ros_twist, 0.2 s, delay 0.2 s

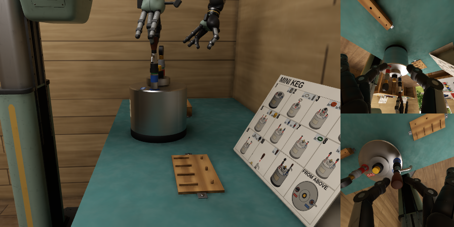R 369 -54 378, -1 0 -100, -30 -95 0, 31, tips 0 -25 145, 23 102 129, 0 24 147, -23 102 129. L 605 254 346, -31 -32 -89, 71 -70 0, 42, tips 0 31 145, 23 -102 129, 0 -29 147, -23 -101 131. Base. Camera 355 -1030 388, 7 96 -28, 100 -7 0

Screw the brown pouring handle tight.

right_twist: {linear: {x: 0.001, y: 0.003, z: 0.000}, angular: {x: 0.02, y: 0.00, z: 0.61}}
right_gripper: {position: 0.020}
right_thumb: {thumb_x: 0.000, thumb_y: 0.008, thumb_z: 0.000}
right_index: {index_x: 0.000, index_y: 0.000, index_z: 0.000}
right_middle: {middle_x: 0.000, middle_y: -0.013, middle_z: 0.000}
right_ring: {ring_x: 0.000, ring_y: 0.000, ring_z: 0.000}
left_twist: {linear: {x: 0.000, y: 0.000, z: 0.000}, angular: {x: 0.00, y: 0.00, z: 0.00}}
left_gripper: {position: 0.043}
left_thumb: {thumb_x: 0.000, thumb_y: 0.000, thumb_z: 0.000}
left_index: {index_x: 0.000, index_y: 0.000, index_z: 0.000}
left_middle: {middle_x: 0.000, middle_y: 0.000, middle_z: 0.000}
left_ring: {ring_x: 0.000, ring_y: 0.000, ring_z: 0.000}
cmd_vel: {linear: {x: 0.000, y: 0.000}, angular: {z: 0.00}}
